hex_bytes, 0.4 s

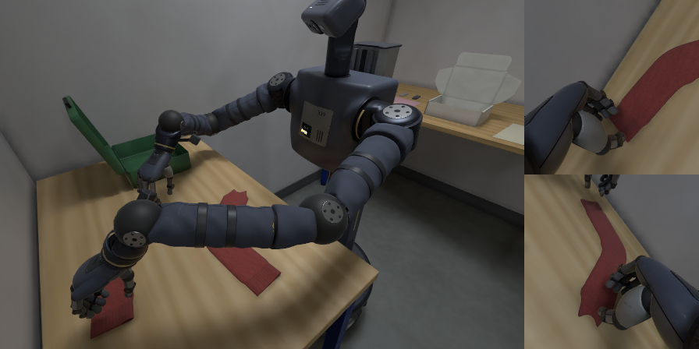R -311 468 594, -1 100 -2, -48 -2 -88, 33, tips 15 22 125, 21 70 126, 4 70 125, -12 71 122, -28 73 109. L -305 468 281, -2 100 0, 99 2 15, 31, tips 15 -23 125, 21 -69 126, 4 -69 125, -12 -69 122, -28 -72 109. Base. Camera 540, -1 56 83, 100 2 0

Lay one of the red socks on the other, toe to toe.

802832904800800800AA780080A8018008047F38018097FD8008008008008008007D17D48F8800800800B428007FF8008007F97F3800804800800800800800800800800800800
